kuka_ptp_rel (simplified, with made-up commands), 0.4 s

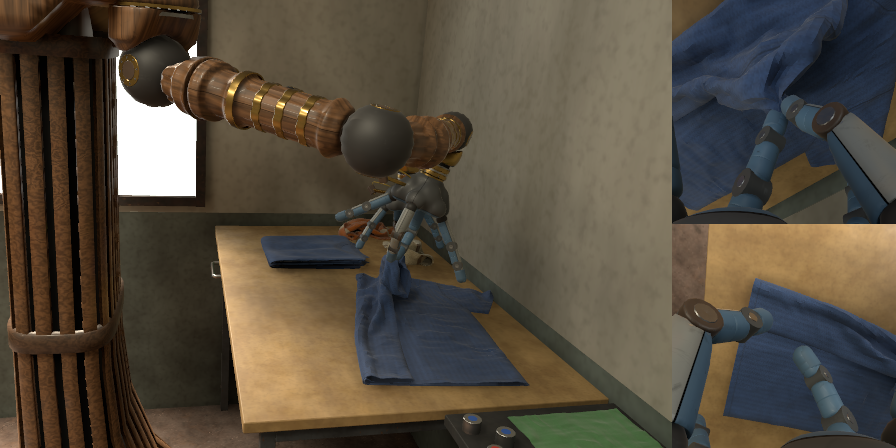R joints 48 82 -94 104 98 -99 3, 579 -216 1079, -35 1 -94, 54 82 -19, 35, tips 0 -28 179, 146 0 157, 0 27 179, -146 0 157. L joints 39 77 -99 87 77 -81 -40, 741 202 966, 0 1 -100, 0 100 1, 0, tips 0 10 182, 121 0 175, 0 -8 183, -121 0 175. Torso joints 455. Base. Camera 141 -1437 1484, 23 94 -26, 97 -22 7

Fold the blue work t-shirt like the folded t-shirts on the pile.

R: PTP_REL {A1 -0.03, A2 -0.02, A3 -0.01, A4 -0.11, A5 -0.01, A6 0.00, A7 -0.08}
R: GRIP(34.8)
L: PTP_REL {A1 3.29, A2 1.85, A3 -0.03, A4 7.35, A5 0.85, A6 -1.45, A7 3.69}
L: GRIP(0.4)
